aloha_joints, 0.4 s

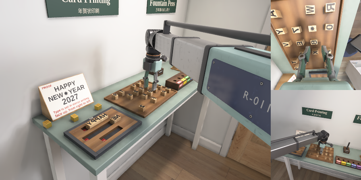R joints 85 87 160 160 0 -87 51, 115 -776 63, 0 0 -100, -69 72 0, 36. Torso joints 665. Base. Camera 294 6 434, -12 -89 -44, -99 11 5
[1.488, 1.513, 0.160, 0.160, 0.003, -1.513, 0.892, 0.37, 0.665, 0.000, 0.000, 0.000]

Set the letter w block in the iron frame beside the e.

[1.566, 1.510, 0.195, 0.195, -0.001, -1.503, 0.825, 0.37, 0.665, 0.000, 0.000, 0.000]
